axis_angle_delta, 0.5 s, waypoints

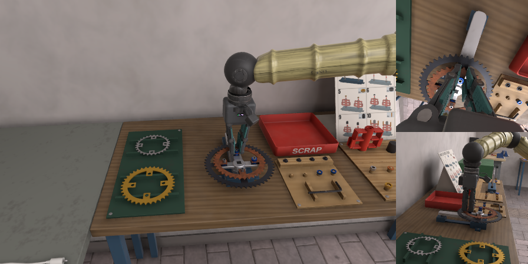R 729 -38 84, 0 0 -100, -18 -98 0, 14. Camera 119 229 558, 81 -20 -55, -25 -97 -2

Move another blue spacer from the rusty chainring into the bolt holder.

position: -0.3 -0.7 2.0; gripper: 0.0
